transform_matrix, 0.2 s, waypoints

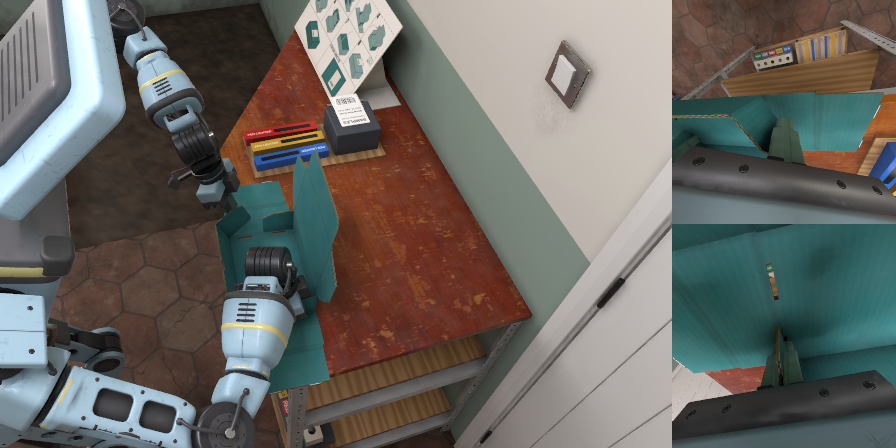R 535 -115 17, 29 -2 -96, 3 100 -1, 2. L 464 155 44, 31 -24 -92, 45 89 -8, 0. Base. Camera 337 -687 1120, 25 56 -79, 94 -32 8
right matrix: -0.957 0.029 0.289 0.535 0.025 1.000 -0.019 -0.115 -0.290 -0.011 -0.957 0.017; gripper: 0.002
left matrix: -0.837 0.455 0.306 0.464 0.395 0.887 -0.239 0.155 -0.379 -0.079 -0.922 0.044; gripper: 0.000
base: 0.000 0.000 0.000

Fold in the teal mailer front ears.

right matrix: -0.962 0.019 0.274 0.534 0.004 0.998 -0.057 -0.116 -0.274 -0.053 -0.960 0.005; gripper: 0.000
left matrix: -0.852 0.458 0.255 0.470 0.405 0.884 -0.233 0.122 -0.332 -0.095 -0.939 0.050
